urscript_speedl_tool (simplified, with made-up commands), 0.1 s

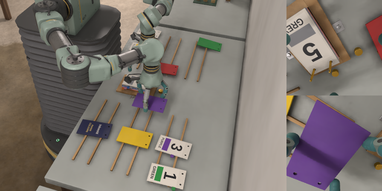R 46 875 903, 1 100 0, 28 0 96, 94, tips 0 -63 147, 45 27 147, -44 26 146. L 34 873 1105, 0 100 0, 29 0 96, 136, tips 0 76 147, 66 -38 147, -66 -38 147. Base. Camera 968, 1 69 72, 100 -2 0

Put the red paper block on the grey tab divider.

right: speedl(in_tool([0.000, 0.000, 0.000, 0.00, 0.00, 0.00]), a=5)
right: rq_move(92)
right: set_thumb([0.000, 0.000, 0.000])
right: set_index([0.000, 0.000, 0.000])
right: set_middle([0.000, 0.000, 0.000])
left: speedl(in_tool([-0.096, 0.171, 0.038, 0.00, 0.00, -0.06]), a=5)
left: rq_move(10)
left: set_thumb([0.000, 0.000, 0.000])
left: set_index([0.000, 0.000, 0.000])
left: set_middle([0.000, 0.000, 0.000])
set_base([0.000, 0.000, 0.00])
